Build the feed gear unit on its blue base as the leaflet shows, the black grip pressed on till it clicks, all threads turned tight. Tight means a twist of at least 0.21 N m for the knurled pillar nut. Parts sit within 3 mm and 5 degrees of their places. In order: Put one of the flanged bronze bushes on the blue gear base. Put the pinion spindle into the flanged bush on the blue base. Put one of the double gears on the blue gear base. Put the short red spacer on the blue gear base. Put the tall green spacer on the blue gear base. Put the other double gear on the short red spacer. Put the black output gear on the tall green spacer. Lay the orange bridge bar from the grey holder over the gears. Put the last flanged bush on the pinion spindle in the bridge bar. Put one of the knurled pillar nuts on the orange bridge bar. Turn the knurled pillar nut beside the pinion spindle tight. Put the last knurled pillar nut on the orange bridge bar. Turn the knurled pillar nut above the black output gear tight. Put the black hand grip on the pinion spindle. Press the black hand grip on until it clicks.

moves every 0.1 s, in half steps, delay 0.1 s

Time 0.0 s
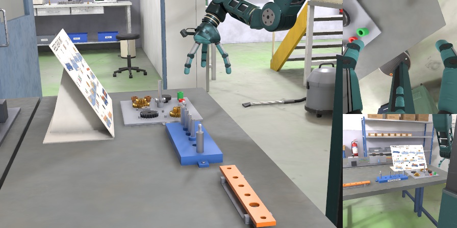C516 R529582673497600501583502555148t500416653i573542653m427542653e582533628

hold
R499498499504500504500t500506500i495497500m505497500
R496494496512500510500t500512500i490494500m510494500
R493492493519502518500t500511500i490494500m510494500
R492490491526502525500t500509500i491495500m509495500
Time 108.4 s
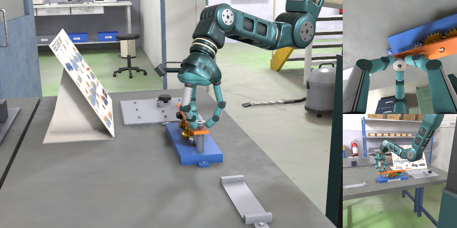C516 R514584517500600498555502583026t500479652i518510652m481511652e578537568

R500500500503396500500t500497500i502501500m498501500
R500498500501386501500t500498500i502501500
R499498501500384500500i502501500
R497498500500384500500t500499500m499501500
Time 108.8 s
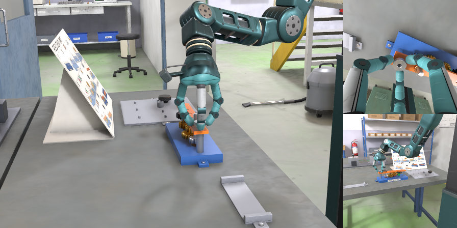C516 R514584517500600500476500597031t500476652i520512652m479512652e568531566

R499498499501388501500i502501501
R499498499501400501500
R501498499500418500500
R501498499500454500500
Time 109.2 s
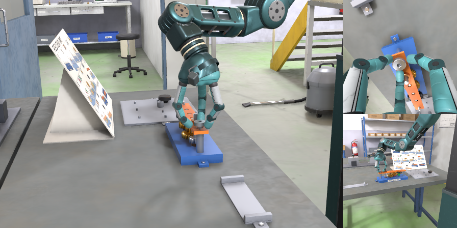C516 R514583517499600500416499554033t500475652i522512653m478512652e557522559

R500498500500484500500
hold
hold
hold
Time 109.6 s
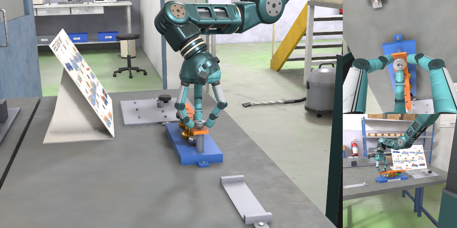C516 R514583517499600500412500548033t500475652i522513653m479512652e556520558

hold
R500500500500502500500t500501500i498499500m501499500
R500500500500504500500t500504501i495497500m504498500
R500500500500506500500
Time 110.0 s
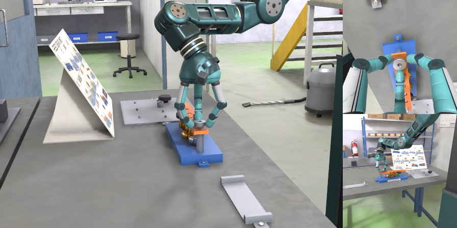C516 R514583517499600500413500550028t500478653i519511653m481511652e556520559

R500500500500510500500t500504500m504498500
R500500500500532500500t500504498i495497498m505497498
R499502501500558500500t500508496i489494495m511494495
R500502503500584500500t500513494i484491491m516491491
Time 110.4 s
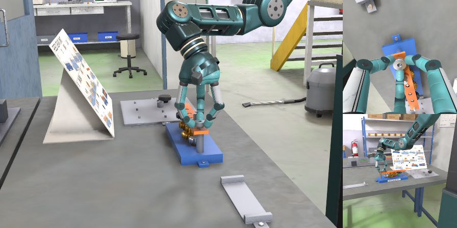C516 R514583517499600500428499569023t500480652i516509652m482510652e559524561

R501500501500602500500m516491491
R501500501499608501500
R501500501499610501500m515491492
R500500500499610501500
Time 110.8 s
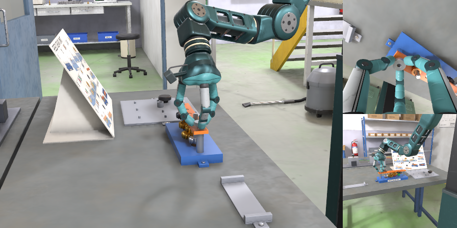C516 R514583517500600500499500600022t500480652i515509652m483510652e571534567

R501500499500606500500
R501498499499594501500
R500500497499576501500
R499498499499544501500
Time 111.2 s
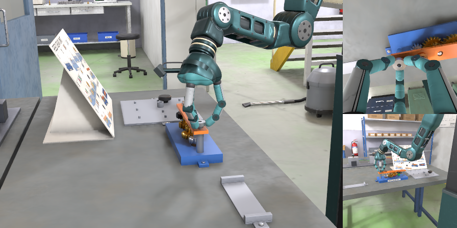C516 R514583517500600500564500576022t500480652i515509652m483510652e579538568

R499498499
hold
hold
R499498499501498499500t500506498i493496497m508495497
R499498499501492499500t500499500i499500500m501500500
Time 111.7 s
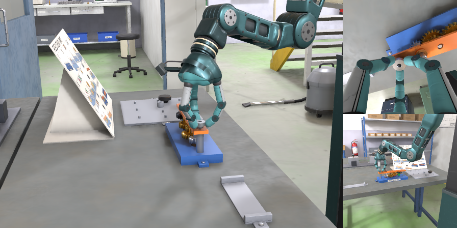C516 R514583517499600500569501572022t500480652i515509652m483510652e580538568

R499500499500474500500i501500500m499500500
R499500499500452500500t500498500i501501500m499501500
R500500500501422499500i501501499m499501499
R501502501501398499500t500497499i502501499m498501499
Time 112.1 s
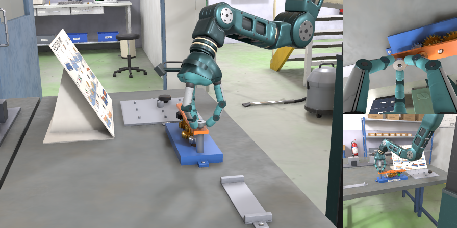C516 R514583517499600501539500592027t500478652i518510652m481511652e577536568

R499500501499388499500
R497500500499386499500t500499500
R499500499500386500500t500499501i502501501
R500500500500388500500i502501501m499501501
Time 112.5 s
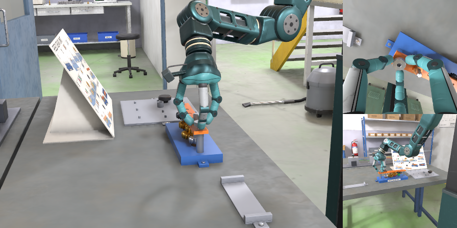C516 R514583517499600500466500594030t500476652i519511651m479512652e565529565

R500498500501402499500i502501501
R499498499501420499500i502501500
R500498497500454500500
R501500499500484500500
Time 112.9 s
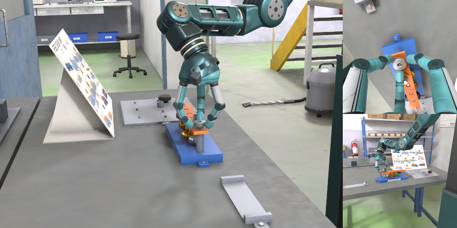C516 R514583517500600500415500552033t500475652i521512652m478513653e557521559

R501500501500498500500
hold
hold
R497500500500502500500t500503500i498499500m502499500
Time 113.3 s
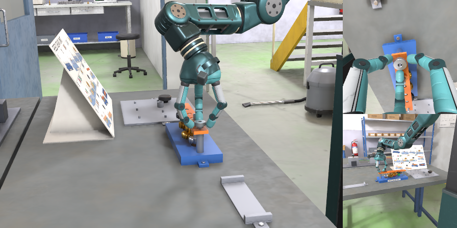C516 R515583517500600500413500550034t500475652i522513652m478513653e556521559

R497500500500504500500t500505500i496498500m504497500
R500500500500506500500t500505500
R501502501500510500500i496498500m504498500
R500500500500532500500t500503498i497498498m504498498
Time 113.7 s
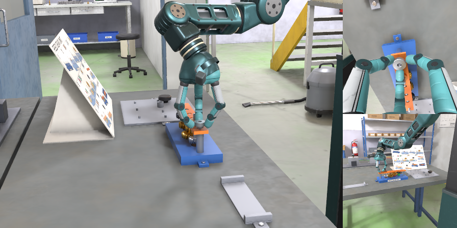C516 R514583517500600500415500553026t500479653i519511652m481511653e557521559

R499500501500558500500t500506497i493496497m508495496
R499502501500582500500t500509496i490494495m511494494
R500500500499598501500
R500500500499606501500t500510496i490494495m511494494
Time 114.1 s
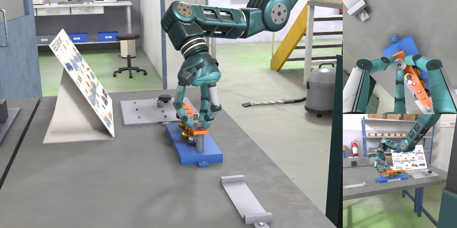C516 R514583517500600500450500587023t500480652i517510651m483510652e565529565

R500500500500608500500t500511495i488493494m512493493
R500500500500606500500t500512495i487492493m514492493
R500500500499604501500
R500498500499594501500
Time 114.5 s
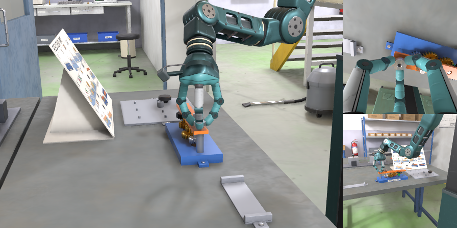C516 R514583517500600500528500596022t500481652i517510651m483510651e576536568

R500498500499576501500
R499500501500544500500
R499498501500514500500
hold
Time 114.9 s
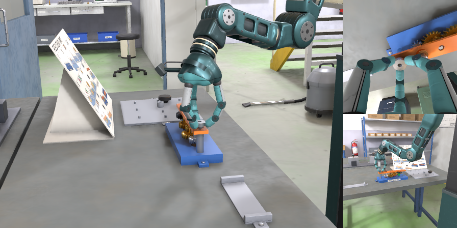C516 R514583517500600500568500573022t500481652i517510651m483510652e580538568

hold
R499498501500498500500t500506498i493496497m507496497
R500500500500492500500t500499500i499500500m501500500
R500500500500476500500i501500500m499500500
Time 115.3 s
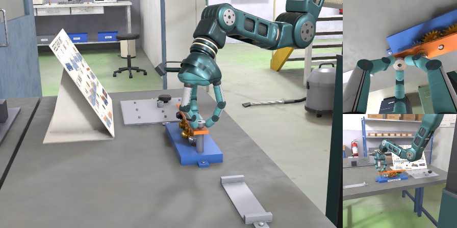C516 R514583517499600500566501575023t500480652i517510652m482510652e579538568

R499500501500454500500t500498500i501501500m499501500
R499500501501424499500t500498500i502501500m498501500
R500502500501400499500t500498500
R500500500500390500500t500498499m499501499
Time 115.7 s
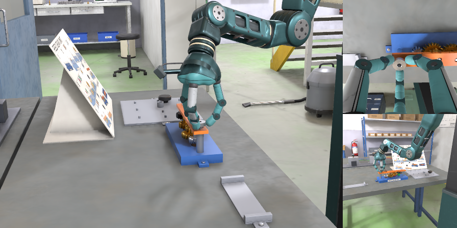C516 R514583517500600500519500598028t500477652i519511652m480511652e574535568

R499500501500388500500
R499500499500388500500t500498500i501501500m498501500
R499498499500390500500i502501500
R499498499500402500500
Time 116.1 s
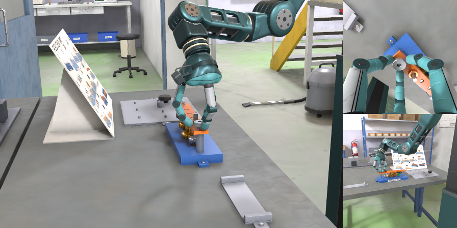C516 R514583517499600500439499579032t500475652i521512652m479512652e562527563

R500500500500422500500
R500500500501456499500
R500498500501486499500
R500498500500498500500
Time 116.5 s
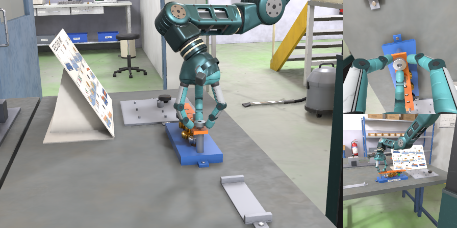C516 R514583517500600500414500551033t500475652i522513652m479512652e556520559

hold
Rt500502500i498499500m502499500
R500502500500502500500t500504500i496498500m503498500
R500502500500504500500
R500500500500506500500t500504500i496498500m504498500
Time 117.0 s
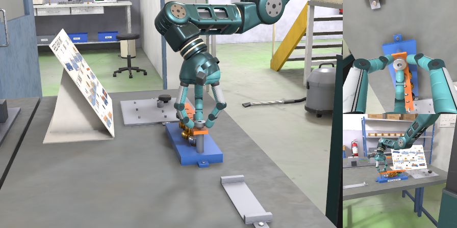C516 R514583517500600500415500552028t500478652i519511652m481511652e557521559

R499498501500510500500t500502499i497498499m503498499
R499500501500532500500t500506497i491495496m509495496
R500500500500556500500t500511495i486492492m514492492
R500500500499580501500t500512494
